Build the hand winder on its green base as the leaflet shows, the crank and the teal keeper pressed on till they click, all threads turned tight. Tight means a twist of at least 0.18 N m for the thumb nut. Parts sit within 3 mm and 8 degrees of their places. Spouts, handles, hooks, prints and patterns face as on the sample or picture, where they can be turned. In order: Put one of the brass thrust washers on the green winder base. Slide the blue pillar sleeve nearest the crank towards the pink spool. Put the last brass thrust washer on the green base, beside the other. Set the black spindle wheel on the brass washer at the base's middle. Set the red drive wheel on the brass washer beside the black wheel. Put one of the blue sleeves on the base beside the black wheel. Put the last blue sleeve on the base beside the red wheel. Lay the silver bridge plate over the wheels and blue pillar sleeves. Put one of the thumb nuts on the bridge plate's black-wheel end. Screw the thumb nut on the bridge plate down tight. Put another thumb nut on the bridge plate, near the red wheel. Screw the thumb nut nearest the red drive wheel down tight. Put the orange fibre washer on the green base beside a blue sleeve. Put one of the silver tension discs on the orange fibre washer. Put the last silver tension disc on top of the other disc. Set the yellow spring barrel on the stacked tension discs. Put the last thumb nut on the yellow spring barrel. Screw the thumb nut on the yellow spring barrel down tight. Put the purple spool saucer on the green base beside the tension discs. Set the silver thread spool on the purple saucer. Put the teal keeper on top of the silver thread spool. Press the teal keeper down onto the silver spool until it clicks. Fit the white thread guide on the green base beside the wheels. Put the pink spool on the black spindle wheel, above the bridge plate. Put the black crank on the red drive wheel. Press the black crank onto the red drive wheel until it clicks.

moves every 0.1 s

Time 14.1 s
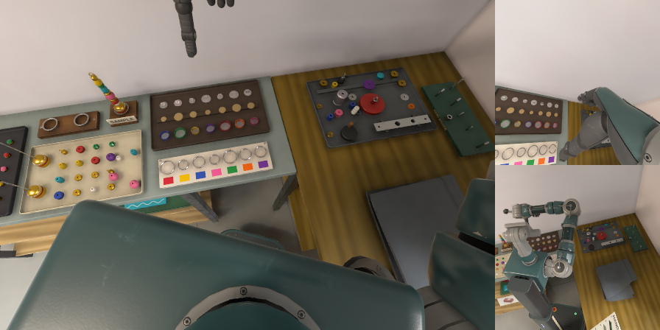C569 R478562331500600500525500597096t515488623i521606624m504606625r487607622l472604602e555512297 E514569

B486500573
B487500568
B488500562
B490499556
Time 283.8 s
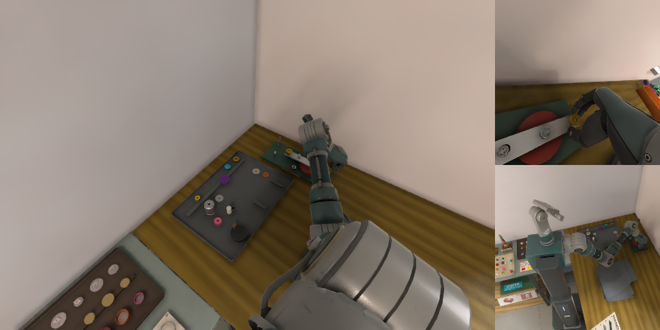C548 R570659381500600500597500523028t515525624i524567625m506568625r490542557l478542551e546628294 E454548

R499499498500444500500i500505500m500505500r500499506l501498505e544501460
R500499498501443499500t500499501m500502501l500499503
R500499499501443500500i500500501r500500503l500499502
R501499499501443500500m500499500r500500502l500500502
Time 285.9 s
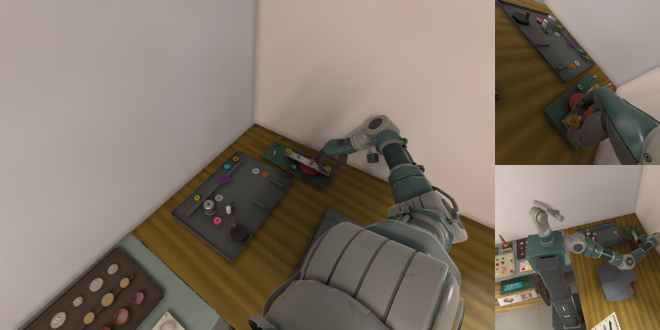C548 R571659380500600500406500533029t515524624i524569626m506569625r490540566l479539559e582601297 E454548

R500502498500498500500t500503500i500497500m500498500r500500499
R500501499500497499500t500504500i500495500m500496500r499500500
R499500499500497499500t500498501m500497501r500500501
R499499499500499500500i500495500m500496500
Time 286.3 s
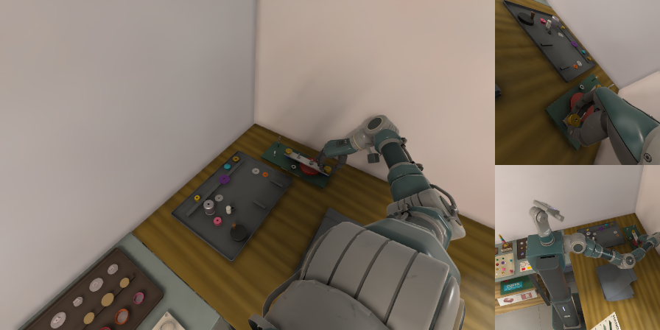C548 R571659380500600500404500529023t515527625i524564626m506566625r490540566l479539559e581600298 E454548

R499499498500502500500i499500500m500496500
R500499498500503500500t500501500i500499500m500499500
R500500498500507500500t500511497i499495498m500496498r500500498l500500499
R500500498500521500500t501519495i499491497m500493497r500500497l500500497
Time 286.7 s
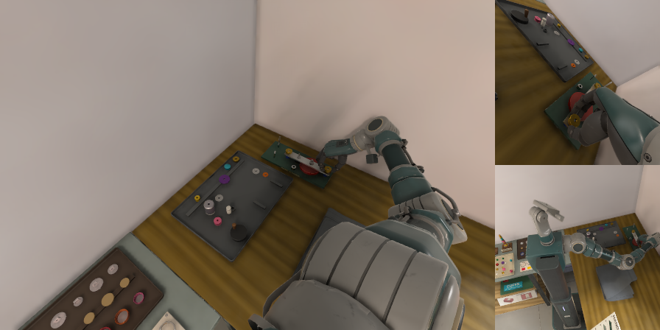C548 R572660380500600499407501538020t515528624i524563625m506564625r490540566l479539559e582601296 E454548

R500500498500536500500t501518495i499491497m500492497l501500497
R500499499501544501500t502517495r500500497
R499499499501545501500t503517494i498490497m499491496r500500497l501501498
R499499499500545501500t504519494i498489497m499490496l500500498
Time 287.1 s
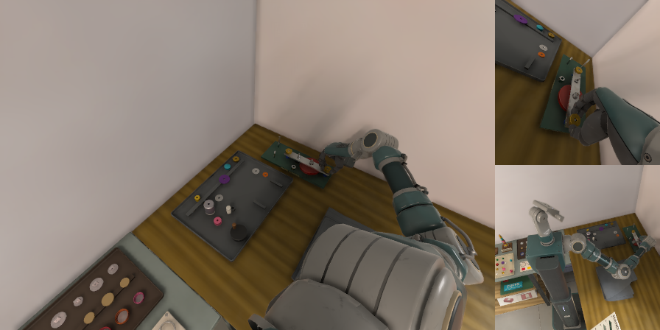C548 R572660380500600500440500580019t514530624i524563625m506564625r490540562l479540556e584608282 E454548

R499499500500545501500t504520493m499489495r500500497l500500498
R499499500500546500500t504521493i498488496r500500497l500500498e486520487
R499499500500545500500l500501498
R499499500500540500500i497488496r500501497l500501498
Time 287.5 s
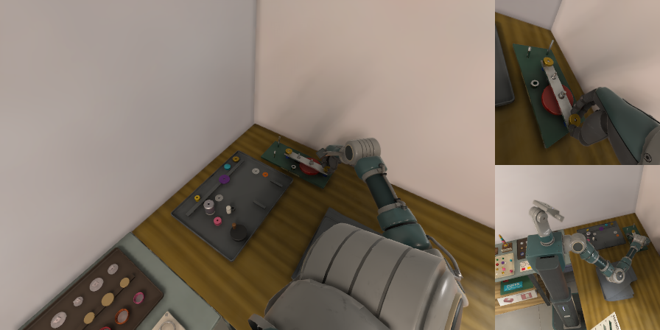C548 R571660381500600500500500600018t514530624i524562625m506564625r490540559l479540553e579616275 E454548

R499499500500534500500
R499499500500532500500
R499499500500531500500t505522493r500501499l500501499
R499499499500531500500
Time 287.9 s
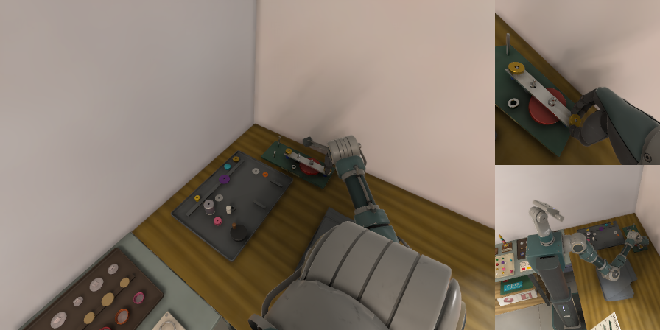C548 R571660381500600500551500586018t513530624i524562625m506564625r490541557l478541552e569624277 E454548

R499499499500531500500
R499499499500532500500t507522493m500489496r499501499
R499499499499529500500
R499499499499518500500t509521493r499501499
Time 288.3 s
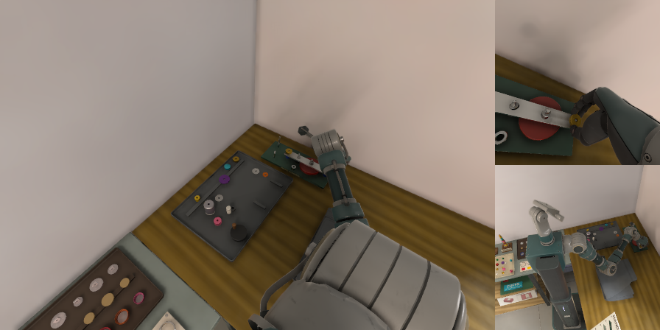C548 R571659381500600500579500561018t511530624i524562625m506565625r490542556l478542551e558628284 E454548

hold
hold
R500499498500501500500t511521493m499487495
R500499499500509500500
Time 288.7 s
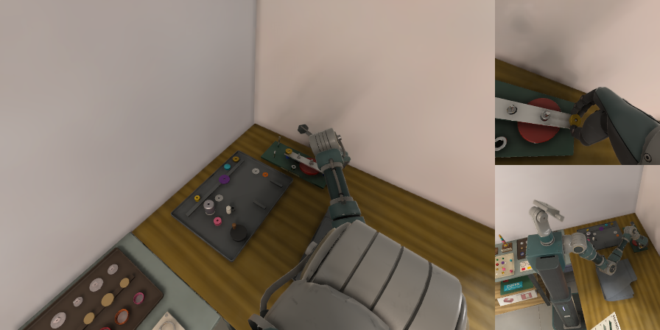C548 R570659381500600500584500555018t512530624i524562625m506565625r490542556l478542551e557628285 E454548

R500499499500517500500
R499499499500514500500
hold
Rt511522493
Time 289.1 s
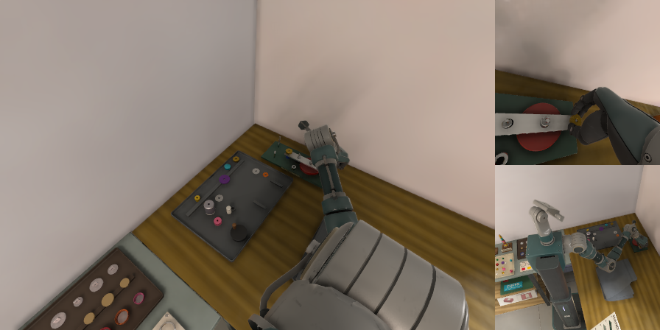C548 R570659381500600501591499542017t518531624i524561625m506565626r490542556l478542551e553628288 E454548

Rt504519493i498489496m500486494
Rt502514495i499492497m500489495
R500498497500501500500t500505499i499497499m500496499
Rt500499500i500501500m499500500
R500498498t500499500m500501500
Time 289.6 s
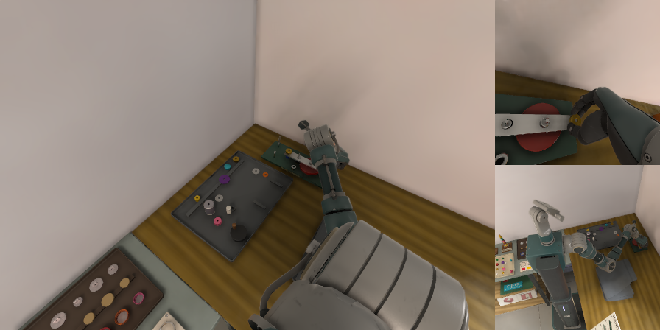C548 R570659381501600501591499541018t519531624i524562625m506566626r490542556l478542551e553628289 E454548

R500497498499495500500t500498500i500501500m500501500
R500497498499478500500t500498500i500502500m500502500e520497487
R500498498500461500500t499494500i499506499m500505499r500499501l500499501
R501499498501452500500t498494500i499507500m500506499r501497503l500500503
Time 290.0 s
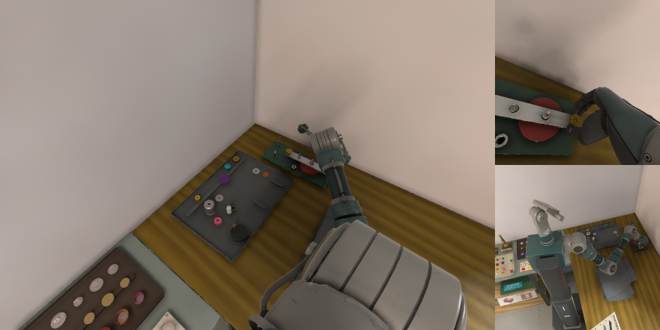C548 R571659381500600499576500565024t519528624i524565625m506569626r490542556l478542551e560627284 E454548

R500499498501449500500t497497500i500503500m500501499r500498506l501498505e542482474
R500499499501449500500i500501500m501498500r500499505l500499503
R500499499501449500500t498498500i500501500m501499500
R500499499500449500500i500502500r500500502l501499503
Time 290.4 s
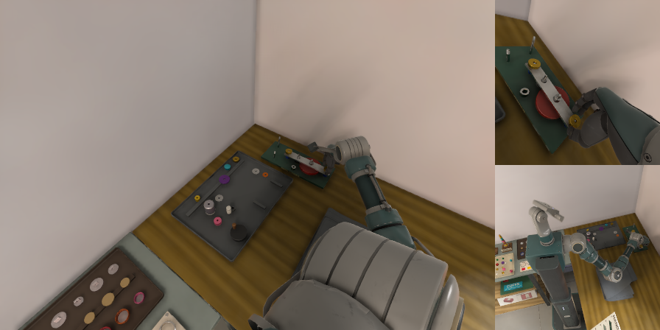C548 R571659381500600499514501599030t516525624i523569625m506571625r490540562l478540555e576619276 E454548

R500498499501452500500t499499500i500501500m500499500r500500504l501499504
R501498499501468500500t500505500i500498500m500497500l501499503
R501499499501486500500t500501500i500498500m500498500l500500502
R500499499t500503500m500498500
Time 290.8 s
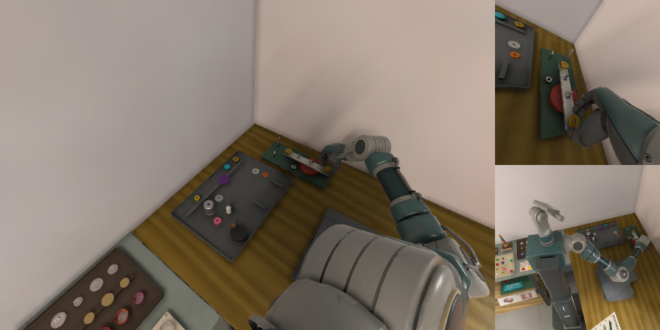C548 R571659381501600500468500595028t515526624i523569625m507569625r490540566l479539559e584610277 E454548

Rt500498500m499500500
Rm500501500
Rm500501500
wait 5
R500502499500498500500t500502500i500499500m500499500
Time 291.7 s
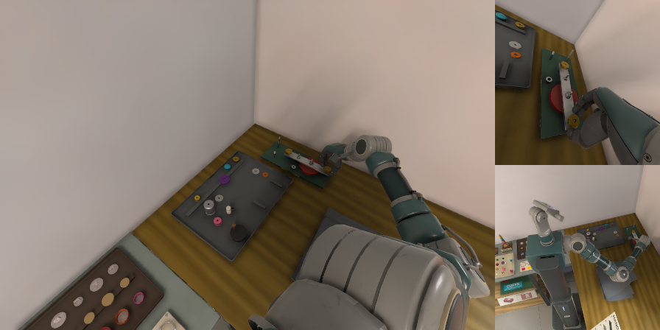C548 R571659381500600500467500595030t515524624i523569625m506570625r490540566l478539560e584610277 E454548

R500504499500497500500t500509498i500496499m500495498r500501498l501500498
R500503500500497500500t500504500i500496500m500495500r500500501l501500500
Ri500496500r500500501
Rt500496501m500497501r500500501l500500501
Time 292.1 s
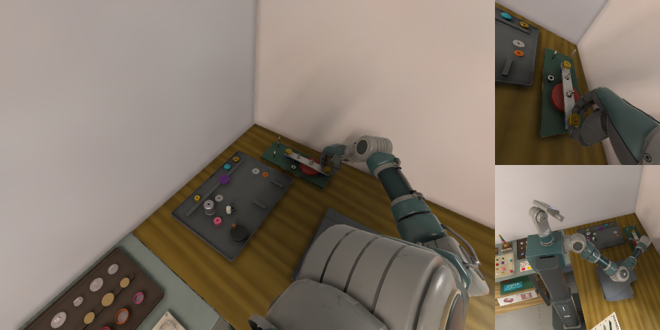C548 R572660381500600500464500593023t515528624i523566625m506566625r490540565l479539559e584610278 E454548

R499499499500501500500i500496500m500495500
R499500499500502500500t500501500i500499500m500499500
R499500498500505500500t501513498i499495499m500495498r500500498l500500498
R499500498500513500500t502523494i499491497m499491496r500500497
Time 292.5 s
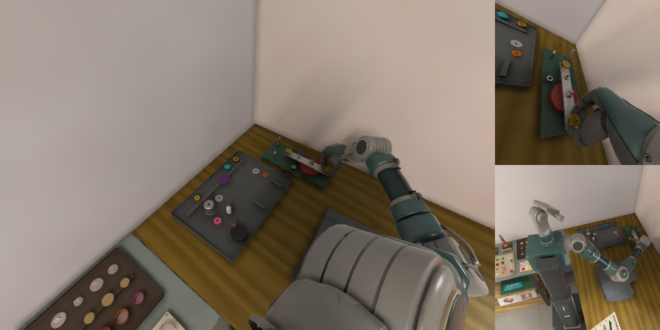C548 R572660381500600500467500595022t515527624i523564625m506564625r490540566l479539559e584610277 E454548

R499499499500522500500t502518494i499492497m499492496l501500497
R499499500500527500500t502518495i499490497m499489496r500500497
R499499500500528500500i498490497m500489496r500500497l501501497
R499499500501528500500t505520494i498489497m500488496
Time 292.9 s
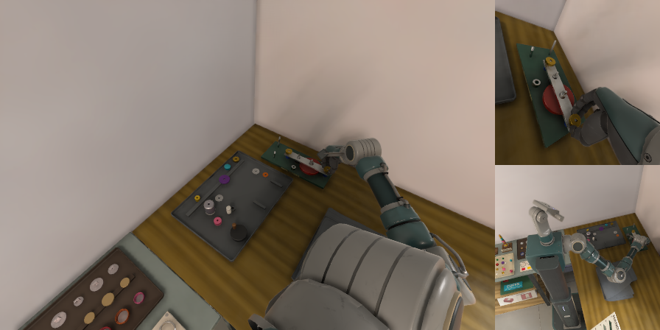C548 R571660381500600500502500600018t511529624i524562625m506563625r490540562l479539556e580615275 E454548

R499499500501526500500t508523492m500487494r500500497l500500498
R500499499500517500500t511526491i498490497m499486494l500500498
Rt513525491m499485493r500501497l500500498
Rt514525491l500501498
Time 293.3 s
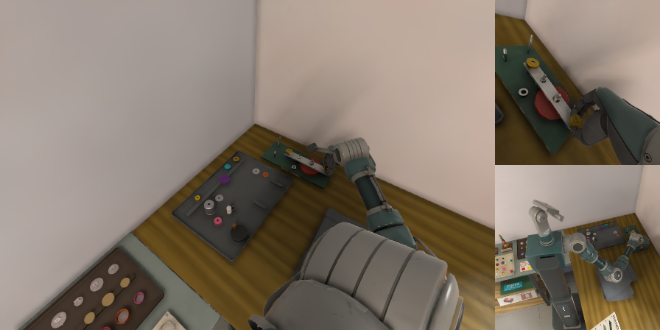C548 R571660381500600500526500597017t508530623i524560625m506564625r490540559l479540553e575620275 E454548

Ri497490496r500501498l500501498
Rt511519494i498492497m499489495
R500498499500502500500t503507499i499497499m500496499r500500501l500500501
Rt499500500i501500500m500501500
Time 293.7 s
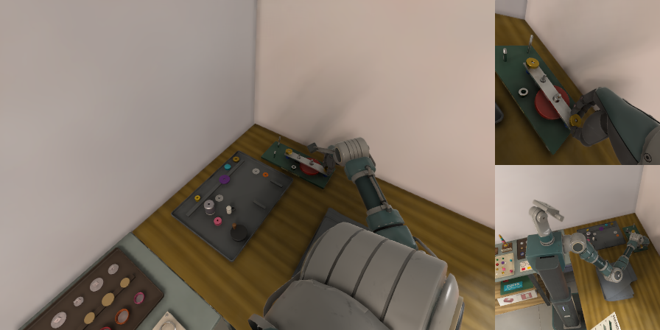C548 R571660381500600500526500597018t509529624i524560625m506564625r490541557l478541552e575620275 E454548

R500498499t499499500i500501500m500501500
R500497499500497500500t501501500i499500500m500499500l500499500
R500497499500483500500t501500500i499500500m500500499
R500498499500469500500t501498500i500502500m500502500
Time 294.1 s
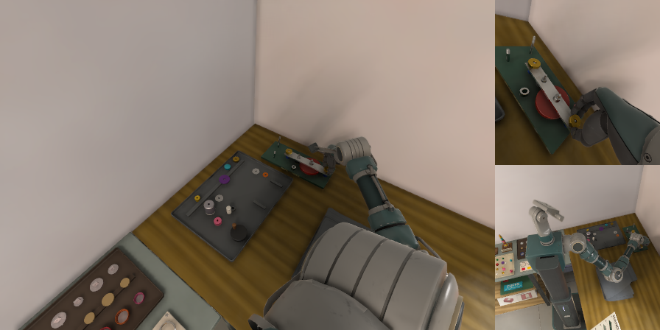C548 R571660381500600500523500597021t508527624i524562625m506565626r490541559l478540553e577618275 E454548

R500499498500462499500t503493500i500509500m500508500r500500502l501500502
R500498498501462500500t504498500i500505500m500503500r500499503l500500503e519478508
R500498499501474500500t504498500i499505500m500502500r500499504
R500499500501488500500t503501500i499501500r500499504l500500503
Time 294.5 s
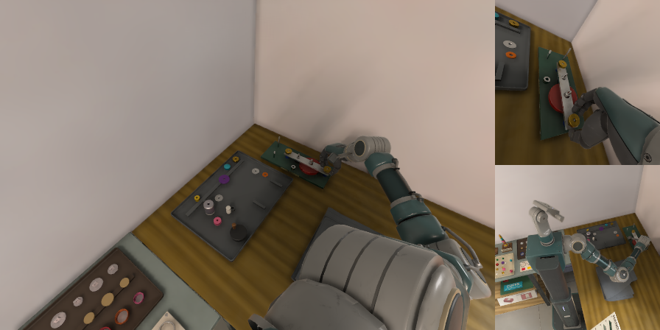C548 R571659381500600500470500595031t512524624i524569625m506570626r490540561l478540555e585609277 E454548

R499499499500497500500t502501500r500501503
Rt502501500r500500502
Rr500500502l500500502
hold
R499500499t501500500m500499500l501499502
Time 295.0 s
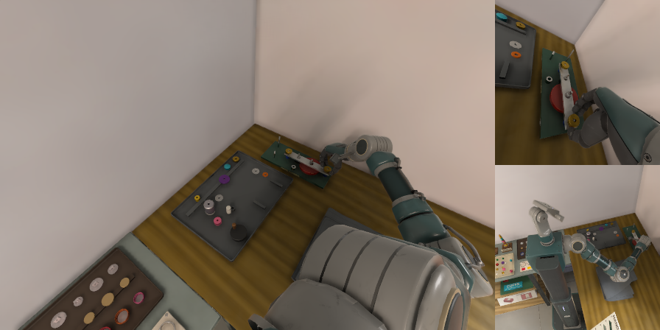C548 R572659381500600500467500594030t514524624i523569625m506570626r490540565l478540558e585609277 E454548

R499502499500499500500t501506499i500497499m500496499l501500500
R499503499500498500500t500501500i500498500m500497500l501500501
R499502500500497500500t500503500i500496500m500495500
Rt500497501m500496501
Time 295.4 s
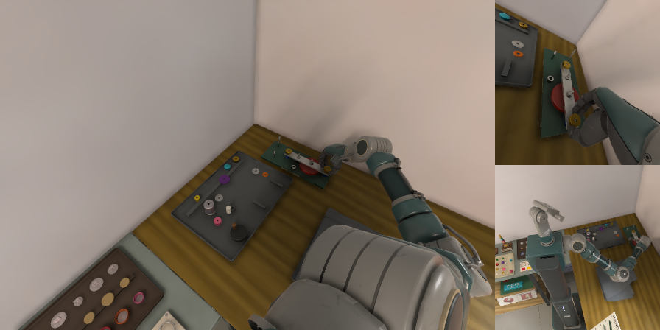C548 R571660381500600500465500594025t515527624i523567625m506567625r490540566l479539559e585609277 E454548

Ri500496500m500495500
R499499499500501500500i500496500
R499499498500502500500i500496500m500500499
R500500498500505500500i500495500
